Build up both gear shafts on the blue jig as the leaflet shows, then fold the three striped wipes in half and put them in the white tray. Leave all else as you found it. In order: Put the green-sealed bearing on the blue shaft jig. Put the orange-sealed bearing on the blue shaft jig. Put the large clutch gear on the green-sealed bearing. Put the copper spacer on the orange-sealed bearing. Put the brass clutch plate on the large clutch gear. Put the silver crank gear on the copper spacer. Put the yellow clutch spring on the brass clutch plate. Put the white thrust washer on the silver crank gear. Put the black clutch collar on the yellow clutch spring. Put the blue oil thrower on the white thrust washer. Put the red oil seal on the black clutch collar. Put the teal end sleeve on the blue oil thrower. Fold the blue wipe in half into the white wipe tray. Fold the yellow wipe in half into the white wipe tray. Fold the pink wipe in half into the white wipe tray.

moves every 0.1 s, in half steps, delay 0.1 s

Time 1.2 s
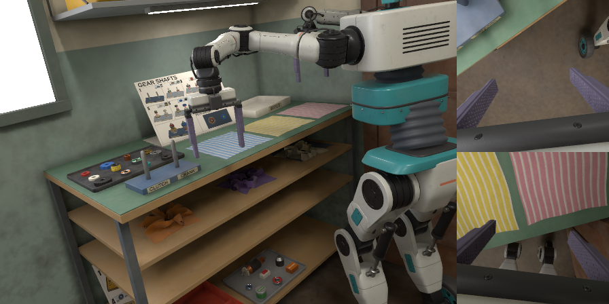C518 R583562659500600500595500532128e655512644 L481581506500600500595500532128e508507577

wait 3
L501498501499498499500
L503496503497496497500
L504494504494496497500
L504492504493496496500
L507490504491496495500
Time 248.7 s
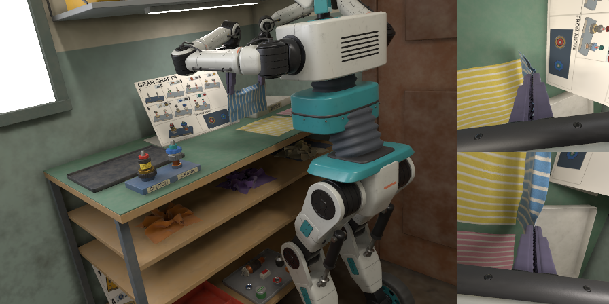C518 R530563683483595525432470567002e614481654 L494563647488595530433470567003e463517567

R526496566510500507500e537516516 L530496564514502502500
R523496569510498507500e536524520 L526496566514500505500
R518496572512498508500 L522496567514500505500
R512496572512500508500 L515496569514500505500
R506496572513500510500 L508498568514500508500
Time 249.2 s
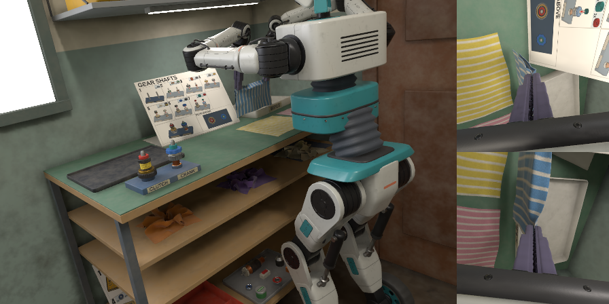C518 R536562702476591534434459563002e623486658 L501562666485590541434459563003e472517577

R501498572513498510500 L504498569514500508500
R497500574512498511500 L499498571516502509500
R491498574513500512500 L495498569516502509500
R487498573514500511500 L491500568516500509500
R485498571514498511500 L491500568516500509500
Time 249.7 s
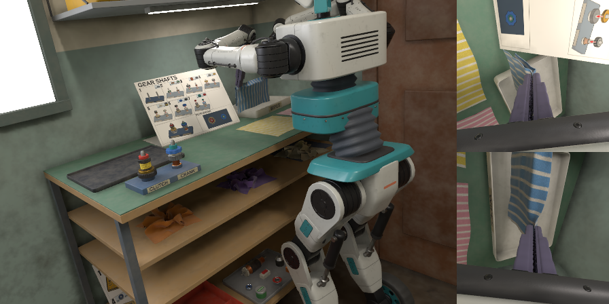C518 R535561722467584544438446557002e624493661 L501561685478582553439446558003e481517585

R485500571513498512500 L491500568516500509500
R487500573513498512500 L489500570514500511500
R487498573513498512500 L489500570513502510500
R485498571513500512500 L491500568514502508500
R485502571516500512500 L489502567517500511500
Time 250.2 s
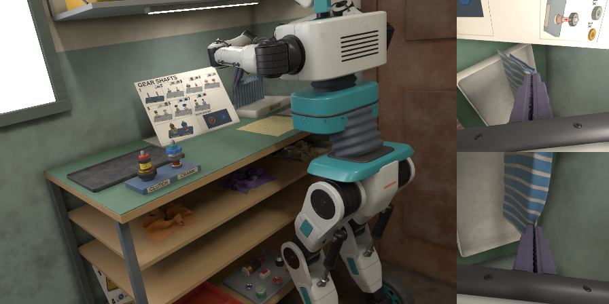C518 R531561744457573553444432548002e619502664 L498561706470571564445433549003e493519592

R485504568516498512500 L488506565519500512500
R482516557512498511500 L485518557514500511500
R479530543510500510500 L482530543510500507500
R480534530509502508500 L482534527507500507500
R484530517506500505500 L482532516506500505500
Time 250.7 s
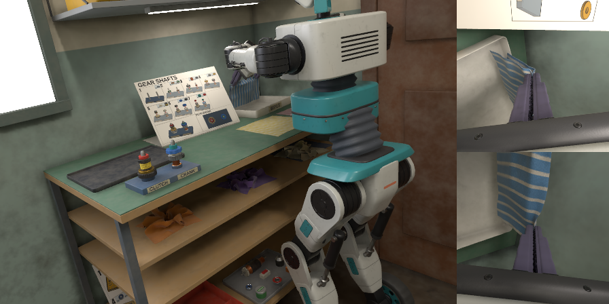C518 R526566758451564559450423541002e611514665 L494566719465561571451423541003e506525597

R489520509503500506500 L489524509504500504500
R495512506 L493514504
R497506503501500501500 L497508503501500501500
hold
L500500500
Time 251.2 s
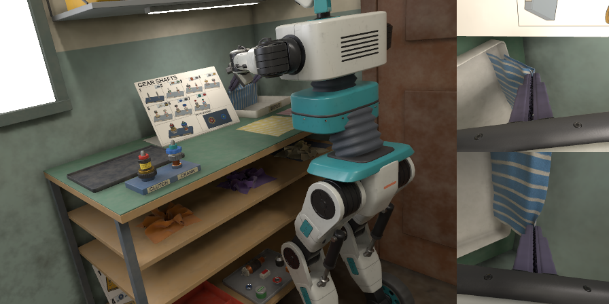C518 R524570760449560561453421539002e609517665 L492571721463558573453421539003e507527598

hold
hold
hold
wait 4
R504506498499500499500 L503504497499500499500
R507512496 L505512494497500497500
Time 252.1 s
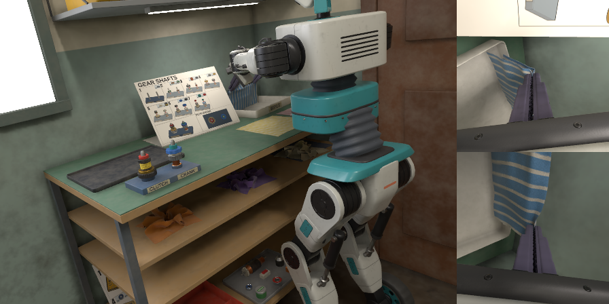C518 R524571760449561561452421539002e610517665 L492571721463558573453421539003e507527598

R510520493497500497500 L510518493497500497500
R512524490496500496500 L511522491497500497500
R515526487496500496500 L512524487496500496500
R517524485496500496500 L515524487496500493500
R517522485493500493500 L518522487494500492500
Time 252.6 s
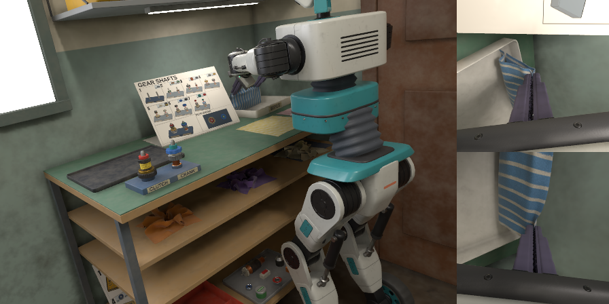C518 R528577757451565559450424542002e613517665 L496577718466562571450425542003e505529597

R519520485493500490500 L518522484491500492500
R521520484493500490500 L518520484491500492500
R518520484491500492500 L518520484493498493500
R518522484493500493500e501490501 L519520482493498493500
R521522484494500492500e506488500 L521522484493500493500
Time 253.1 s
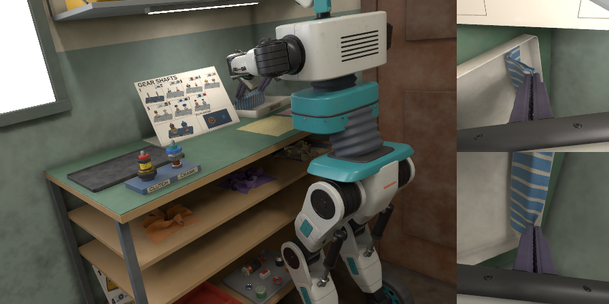C518 R533583752457573554444432547002e615515666 L501583714470569566444432547003e504530596

R519520482494500492500 L518522484493500493500
R519520485493500490500 L519520485493500493500
R519520485493500490500 L519520485491498492500
R519522482491500492500 L521522484491498492500
R519522482491500492500 L519522482491500492500
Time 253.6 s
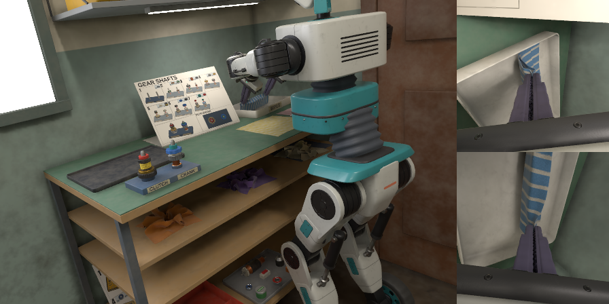C518 R539589748463579549439440551002e616515666 L506588709475576560439440551003e504532596

R518522484493500490500 L518522484491500492500
R518522484493500490500 L518522484491500492500
R518522484493500490500 L521522484491500492500
R519522482493500490500 L518522484491498492500
R518522484493500490500 L518522484491498492500
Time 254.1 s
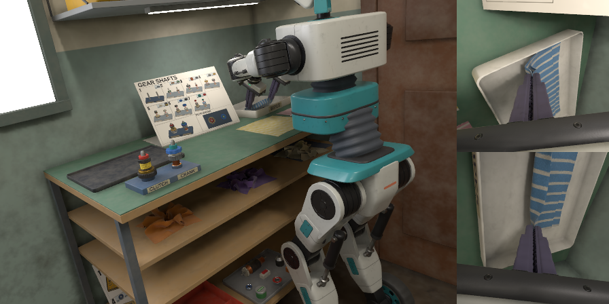C518 R544595743470585543434449555002e617515666 L512595705481582553434449555003e505534596

R518520487491500492500 L517520485491500492500
R517518485493500493500 L515518487493500493500
R514516488496500493500 L514516488494500495500
R511512491497500494500 L511512491496500496500
R507510493497500497500 L508508494497500497500
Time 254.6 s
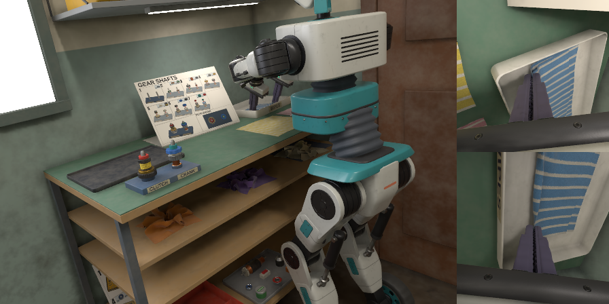C518 R548599740476589538431457558002e617516666 L515599701486587548431457558003e506535596

R504506496497500497500 L506506497497500497500
hold
R500500500
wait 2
R500500500500500500516 L499498499500500500515
R500498500 L500496500
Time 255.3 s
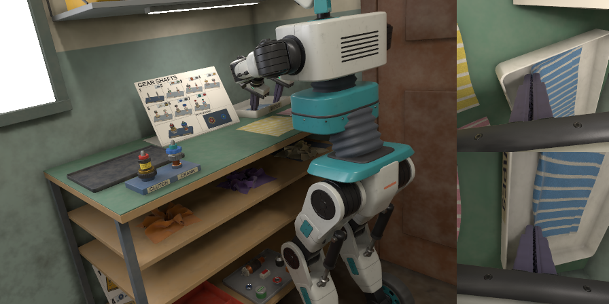C518 R548600739477590537430458558002e616516666 L516600701487587547431458559003e507535597

hold
hold
hold
hold
hold
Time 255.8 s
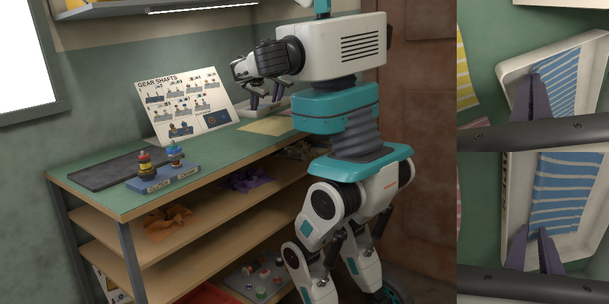C518 R548600739477590537430458558018e617516666 L516600701487587547431458559008e507535597

hold
hold
hold
R501490499 L501490499
R501478499 L500480497499498499503
R503464497499500499500 L500466494
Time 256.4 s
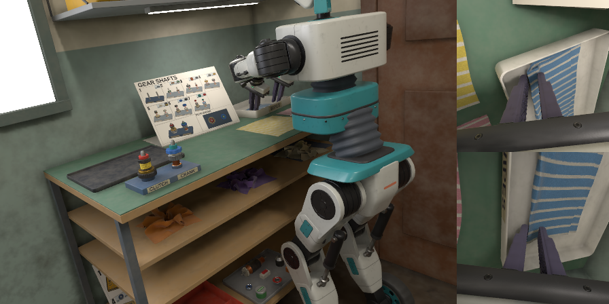C518 R549598739477590537430458558018e617515666 L516597701487588546430459558018e507534597

R501456490496500496504 L502458489496498499505
R503460467493502493500 L502462469490500496500
R503468445490504493507 L500470450486500495500
R505476433489504495500 L497476439484502496500
R506482429487502493509 L499482434486502498505
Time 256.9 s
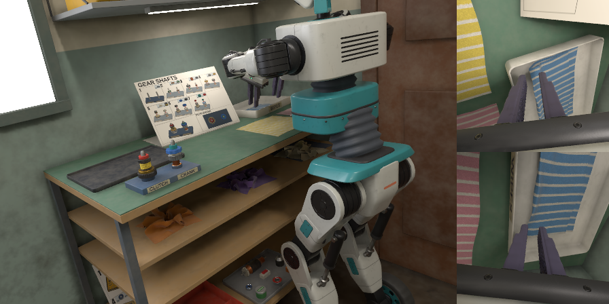C518 R549588728482593531430466562025e620506665 L516588691490592538429466562023e498529594

R505486428487502493500 L499486434486502495500
R502488428487504493500 L498488432486502495500
R505492428487504493500e511484497 L499492431486502495500
R503494426489502495504e514492500 L499496431484502496504
R503498426489502495500 L499500431484502496500
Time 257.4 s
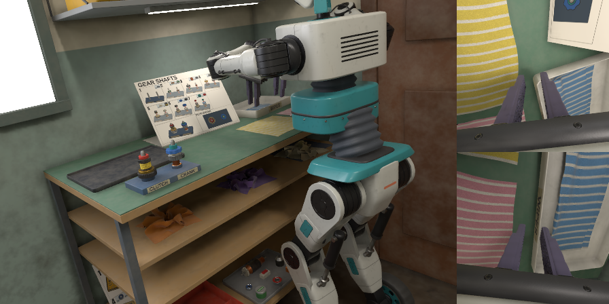C518 R551585708489597521430477567031e625500664 L516585672494596526429477567032e485528588

R505504428487504493500 L499504431484502496500
R503508426487504493500 L498510432484504496500
R503510426489502495500 L499512434486504498500
R505512428489504495500 L501514432486502498500
R505514428489504495504 L499516431486502498503
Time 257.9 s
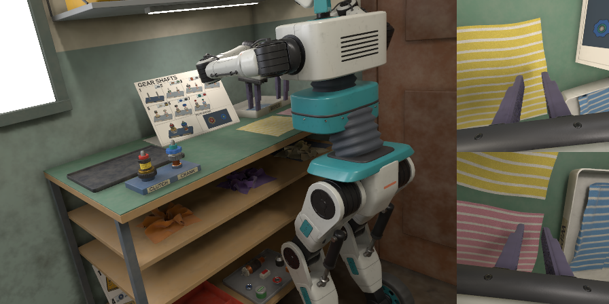C518 R552587688495599511431488572031e626498663 L516587653497599514431488571032e477530581

R505516428489502495500 L498516432486504498500
R504518429489502495500 L499516434486504498504
R504522432489504495500 L502522436486502498500
R505530436490504496500 L500530439486502498500
R503538450 L500540453
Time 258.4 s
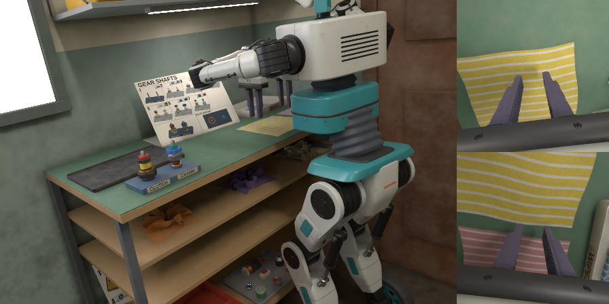C518 R553594667499600501433499575035e624499663 L516594633500600501433499574036e470534575

R502544466 L502542469
R501536479 L501536482
R500524489 L498524490
Re493500499 L500512494
hold
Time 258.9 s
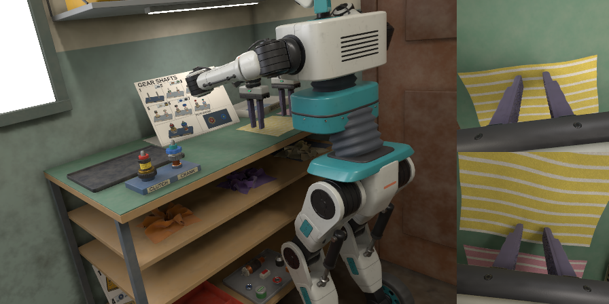C518 R554601663500600501433499575035e622501664 L516601629500600500433499574036e468539571

hold
L500498503
hold
hold
R503502497 L503500497
